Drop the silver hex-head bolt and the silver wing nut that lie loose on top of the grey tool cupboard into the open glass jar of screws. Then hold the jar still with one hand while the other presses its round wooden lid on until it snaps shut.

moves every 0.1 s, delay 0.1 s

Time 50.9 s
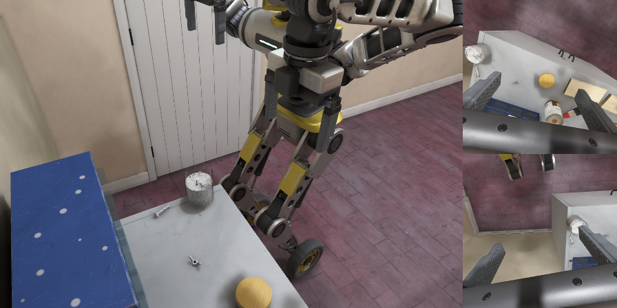C539 R486571451500600500560500420110e470530520 L528583365500600500560500420110e591543397

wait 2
L502500499500499500500
L505499498500498501500
L509498497501497502500
L512498496501496503500
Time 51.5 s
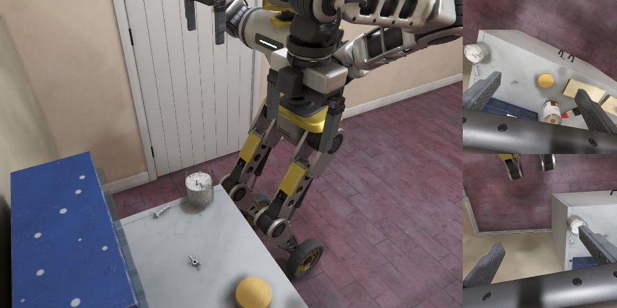C539 R486571451500600500560500420110e470530520 L529583365499600500561500421110e592544397

L515498494501494503500e515504502
L518499494502493504500e517504503
L520499494502493505500e519508502
L521501494503492505500e521511502
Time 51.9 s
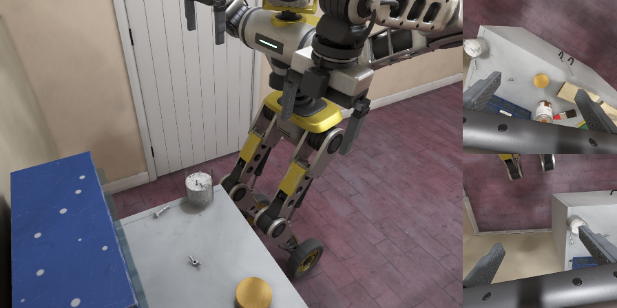C539 R486571451500600500560500420110e470530520 L536582362493600502568507427110e598546397

L522503494504491506500e522513501
L522505495504492507500e523516501
L522507496505492507500e523520500
L520510497506492507500e521523499
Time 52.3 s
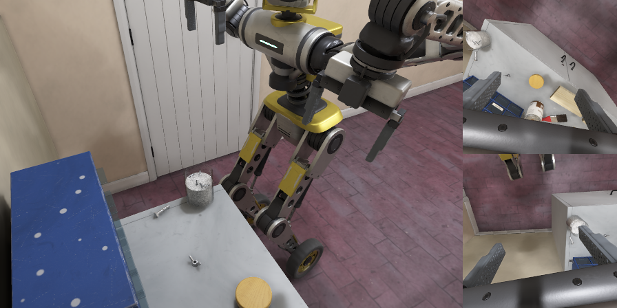C539 R486571451500600500560500420110e470530520 L545583360484599506575516436110e608552398

L516512499507492508500e519524499
L512515501508494508500e517528498
L508517503509495508500e514531496
L503520504510496508500e510534494
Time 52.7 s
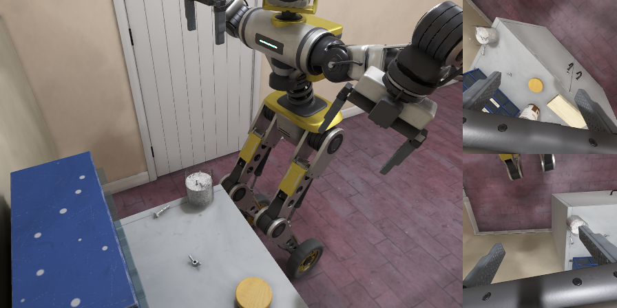C539 R486571451500600500560500420110e470530520 L553589360469594515579534448110e617563397

L496522506511498508500e504537491
L489524508511501507500e498538489
L481525512511503505500e492537488
L474526516511505504500e484537486
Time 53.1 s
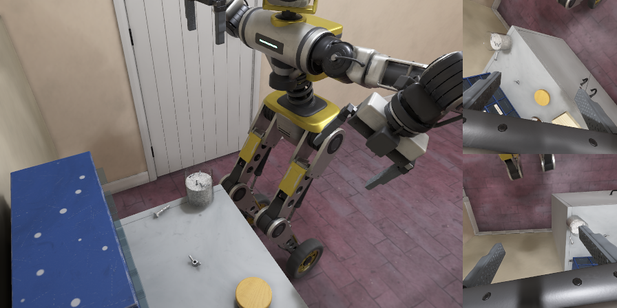C539 R486571451500600500560500420110e470530520 L550599363459586530574551456110e619579394

L467525518511507503500e477538483
L460523520509509501500e468533482
L452520521507510499500e459528482
L448518520505509498500e451522482
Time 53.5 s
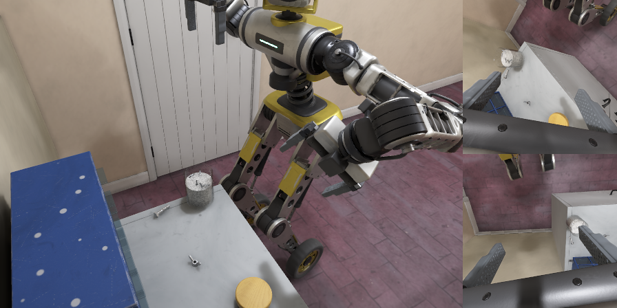C539 R486571451500600500560500420110e470530520 L534610371461579547568559456110e609595387

L446516517504508497500e449516486
L445515515502506495500e447508489
L445514513499504494500e446502492
L446513511497503494500e446498496
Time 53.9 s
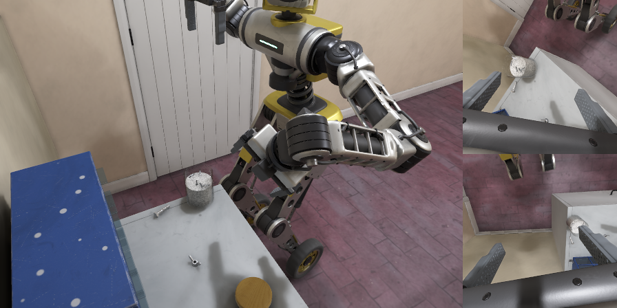C539 R486571451500600500560500420110e470530520 L510617379472579555566557452110e586602380

L448512511495502493500e448494500
L450510512493501493500e449490503
L454508512491501493500e452487506
L458506511489500493500e456485509
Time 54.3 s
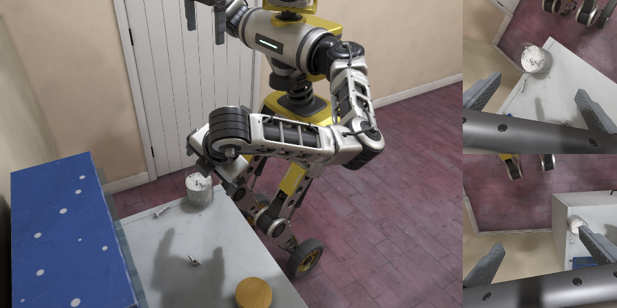C539 R486571451500600500560500420110e470530520 L487621384483586548570545445110e563600380

L462503510488500493500e460483512
L466500509487500494500e463481513
L470498508486500495500
L474495507487500496500
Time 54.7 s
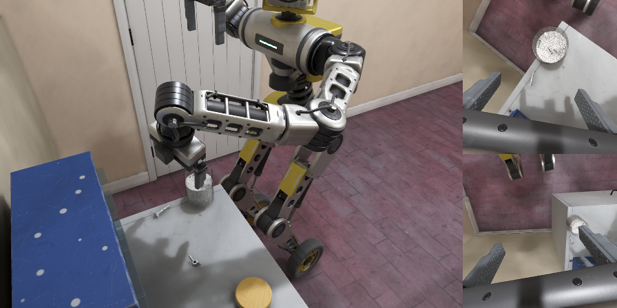C539 R486571451500600500560500420110e470530520 L471622389493595531574526438110e544592385

L478493506487499497500
L481494504488499497500e480483514
L484494503489500498500e484483512
L487493502490500499500
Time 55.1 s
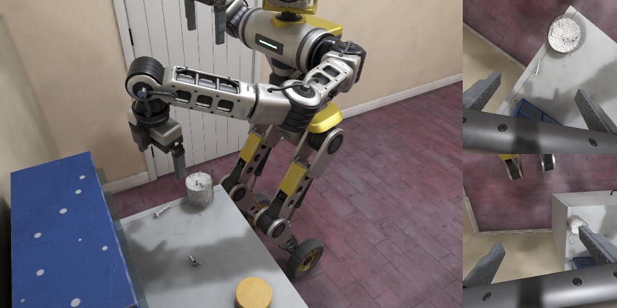C539 R486571451500600500560500420110e470530520 L462620391498599515575511435110e532585392

L489494501492499499500
L492495501494499499500
L495496501496500499500
L497498501498500500500
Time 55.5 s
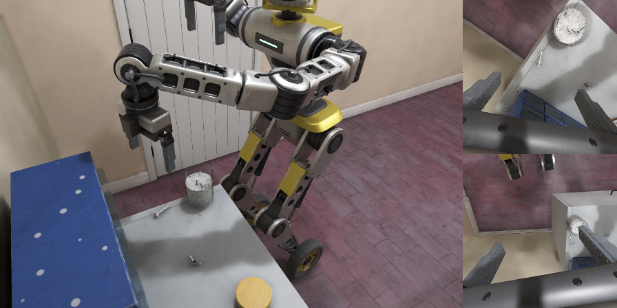C539 R486571451500600500560500420110e470529520 L457617391500600501576501435110e527581396

L499499500
hold
hold
hold
L500512500500500500460
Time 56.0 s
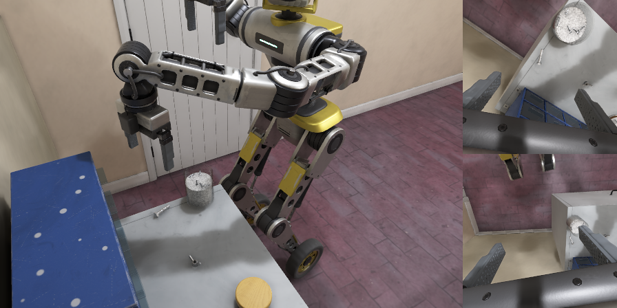C539 R486571451500600500560500420110e470529520 L457617392500600500576500435110e526580397

L500525500500500500460
L500535500500500500460
L500541500500500500466
L500545500e504520496
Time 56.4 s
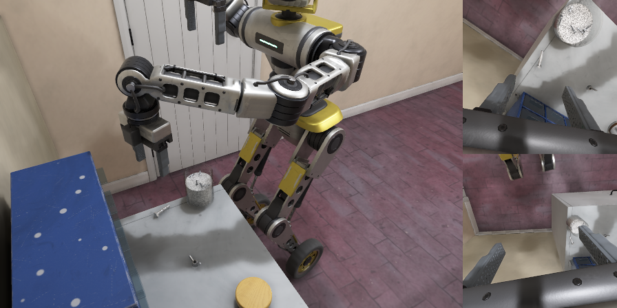C539 R486571451500600500560500420110e470529520 L457626392500600500576500435061e527586396

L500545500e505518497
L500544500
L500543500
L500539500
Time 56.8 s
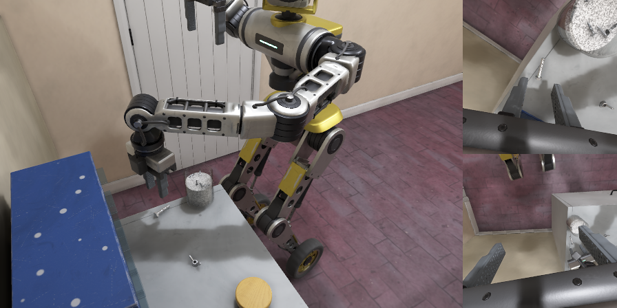C539 R486571451500600500560500420110e470530520 L457646392500600500576500435036e529595395

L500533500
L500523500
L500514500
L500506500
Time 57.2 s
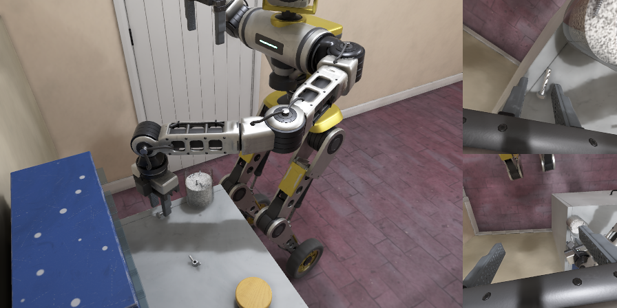C539 R486571451500600500560500420110e470530520 L457659392500600500576500435036e529602396

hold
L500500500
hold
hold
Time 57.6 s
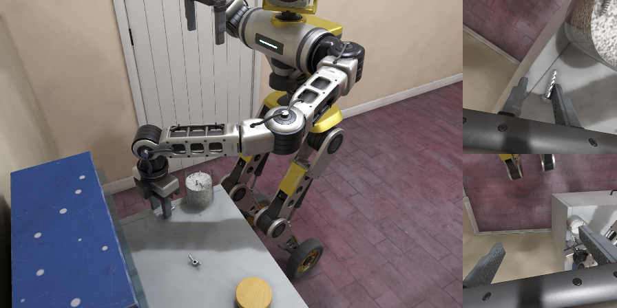C539 R486571451500600500560500420110e470530520 L457662391500600500576500435036e529603396

L503500499
L507500498
L508500497
L508499497
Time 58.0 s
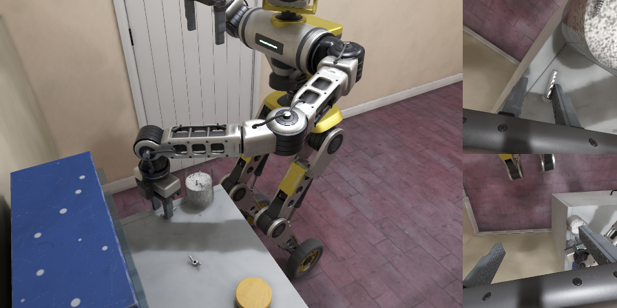C539 R486571451500600500560500420110e470530520 L458662391500600500576500435036e530603395

L504499498
hold
L500500500
L500500501500500500464
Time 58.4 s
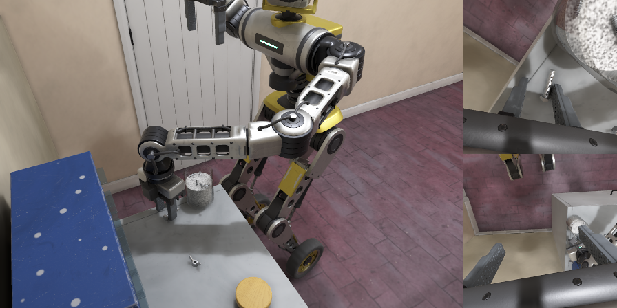C539 R486571451500600500560500420110e470530520 L460662390500600500576500435036e533603393

hold
L500500500
hold
hold
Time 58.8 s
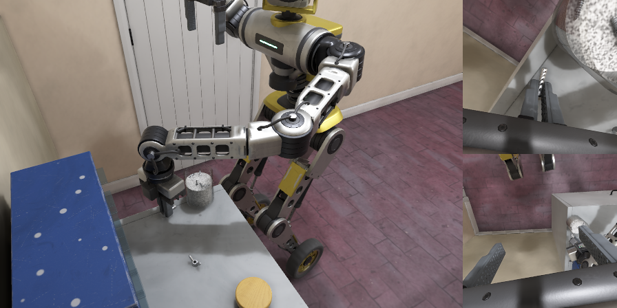C539 R486571451500600500560500420110e470530520 L460662390500600500576500435007e533603393

hold
L500490500500498500500
L500479500500497500500
L500466500500495500500
L501457500500492500500e499478497
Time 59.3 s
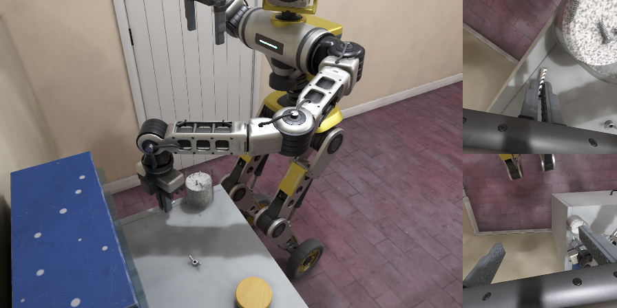C539 R486571451500600500560500420110e470530520 L461656390500600500578500437007e533601393

L505453503500489500500e503476495
L511455508500488499500e509477493
L522463514500488499500e517484488
L532472520500488500500e524493485
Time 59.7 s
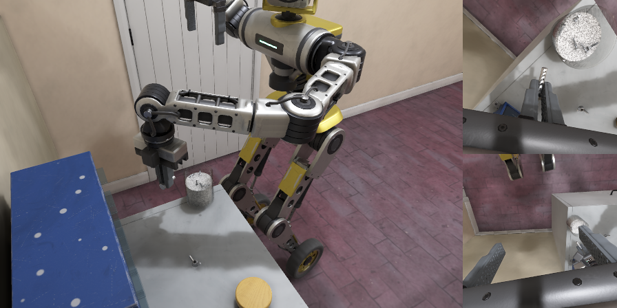C539 R486571451500600500560500420110e470530520 L463638392500600500586500449007e535591390

L536484522500488500500e528499485
L535495522501489499500
L524505515501492499500
L512510508501494499500
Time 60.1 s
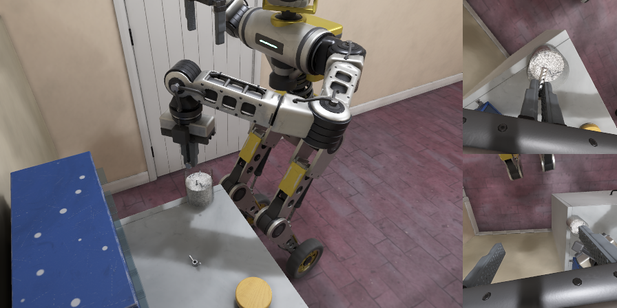C539 R486571451500600500560500420110e470530520 L479630402500600499594500466007e546590384

L504508503500496500500
L501503501500499500500
hold
hold
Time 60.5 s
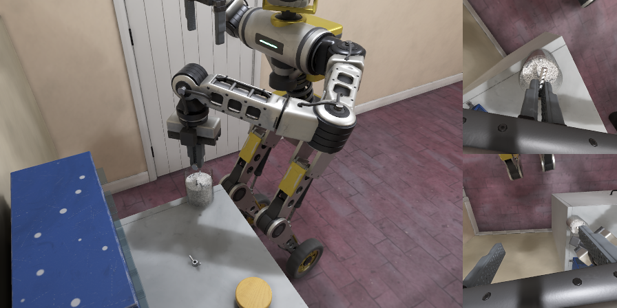C539 R486571451500600500560500420110e470530520 L481632403500600500596500471007e549592383

L496507499
L494515499
L495520499
L498521499
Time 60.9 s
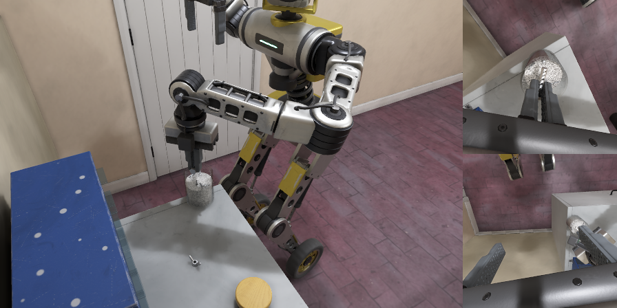C539 R486571451500600500560500420110e470530520 L479637403500600500596500471007e548593384

L499519500
L500515500500500501510
L500508500500500500509
L500503500500500500500
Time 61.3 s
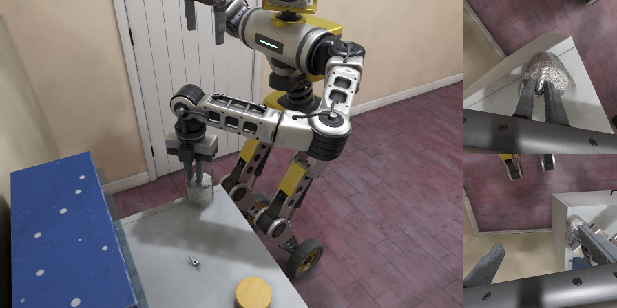C539 R486571451500600500560500420110e470530520 L479644402500600500596500470016e548597384

L500500500
hold
hold
hold
L500489500
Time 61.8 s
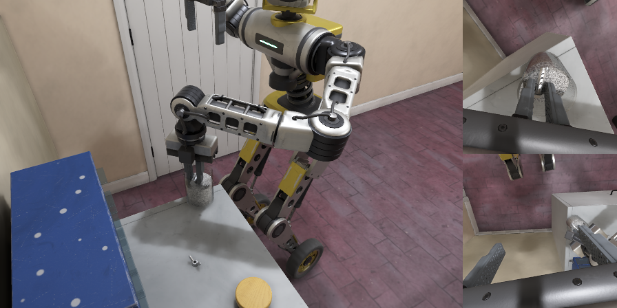C539 R486571451500600500560500420110e470530520 L479644402500600500596500470016e548597384

L500478499500499500500
L500473496500497500500
L500474490500493500500e500484499
L501486481500488500500
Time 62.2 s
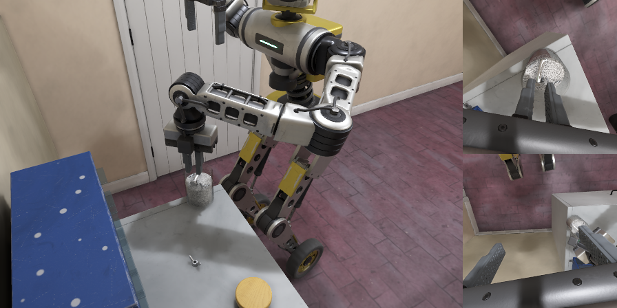C539 R486571451500600500560500420110e470530520 L479635401500600500596500474016e548594384

L502499475500484500520
L501506472500482500500
L501506472500482500500
L501506473500482500500
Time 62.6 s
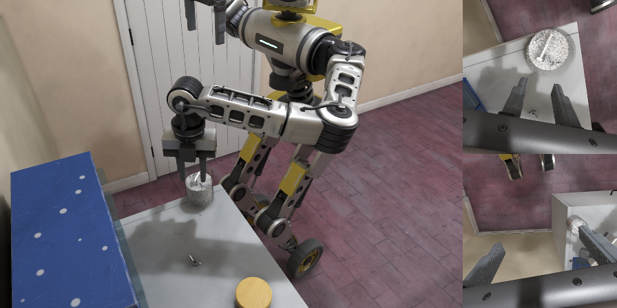C539 R486571450500600500560500420110e470530520 L479634392500600500600500494036e550592383

L501506472500482500500
L501506472500482500500
L501506472500482500500
L501507471500482500500
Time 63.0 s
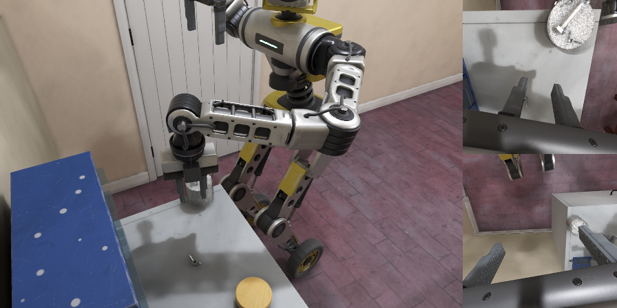C539 R486571451500600500560500420110e470530520 L480637379500600500598500522036e551593383

L501507469500482500500
L501508468499482500500
L502509468499482500500
L502510472500482500500
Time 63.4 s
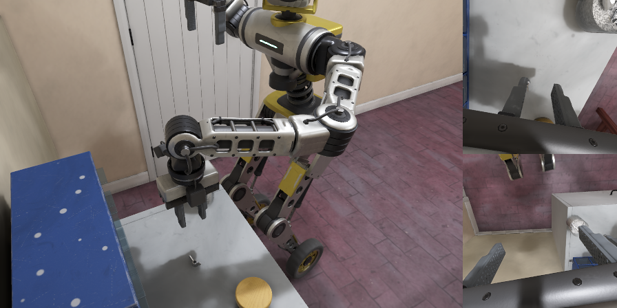C539 R486571451500600500560500420110e470530520 L480640366500600500588500548036e549594383

L501510477500482500500
L500510484499483500500
L500510489499484500500
L500508494500488500500
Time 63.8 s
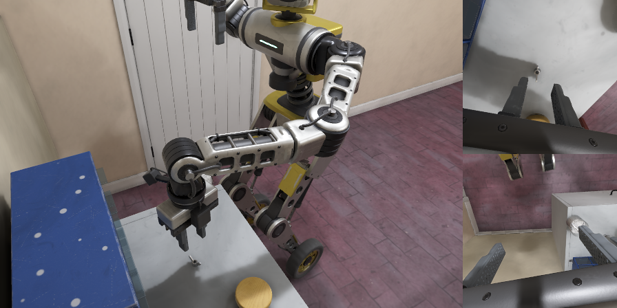C539 R486571451500600500560500420110e470530520 L481645355500600500569500572036e546595384

L500506498500492500500
hold
L500501500500499501500
Le501496498
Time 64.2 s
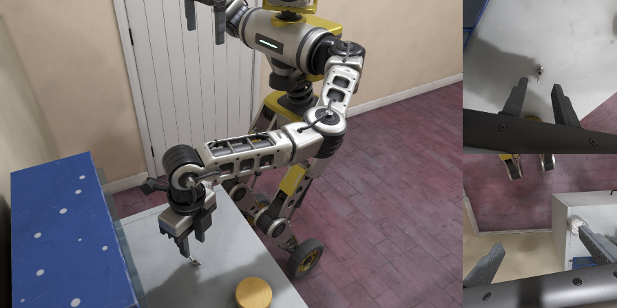C539 R486571451500600500560500420110e470530520 L481647354500600500561500579036e546596385

L500500500500500500500
hold
hold
L501511500
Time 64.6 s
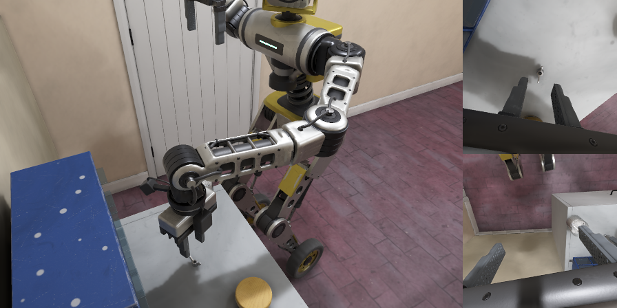C539 R486571451500600500560500420110e470530520 L481647354500600500561500579036e546595384

L501523500
L501530500499501500500
L500529500
L500522500
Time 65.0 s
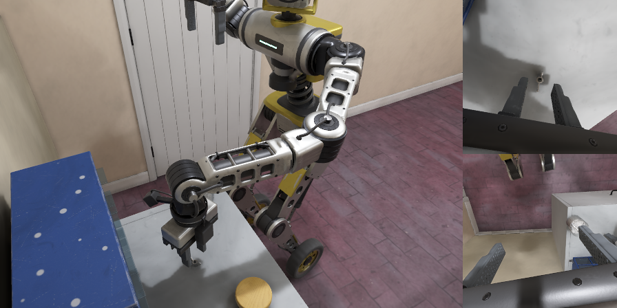C539 R486571451500600500560500420110e470530520 L481657354500600500562500579036e546599385

L500513500
L500506500
hold
hold
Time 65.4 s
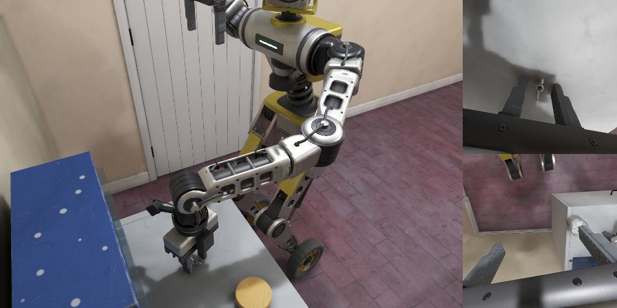C539 R486571451500600500560500420110e470530520 L481662354500600499562501579036e546602385

hold
L500500500500500500473
hold
hold
hold
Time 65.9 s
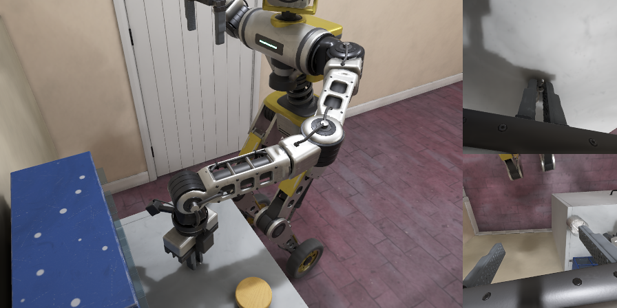C539 R486571451500600500560500420110e470530520 L481662354500600499562501579011e546602385

hold
L500500500500500500497
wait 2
L500489500
L500478502500501500500
L500468509500502500500
L500464519500504500500
